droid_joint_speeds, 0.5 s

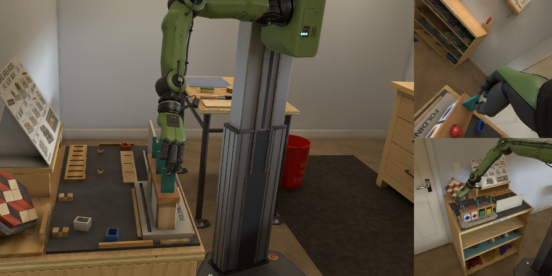R joints -56 99 71 3 105, 395 -663 214, -1 -16 -99, 97 -24 3, 22, tips 15 28 124, 24 65 125, 6 65 125, -10 40 66. Torso joints 922. Base. Camera 1379 -1160 701, -80 49 -34, 50 86 8

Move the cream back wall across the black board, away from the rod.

[0.00, -0.01, 0.01, -0.01, -0.01, 0.77, 0.000, 0.000, 0.000, 0.000, 0.000, 0.000, 0.000, 0.000, 0.000, 0.000, 0.000, 0.000, 0.028, 0.000, 0.000, 0.000]
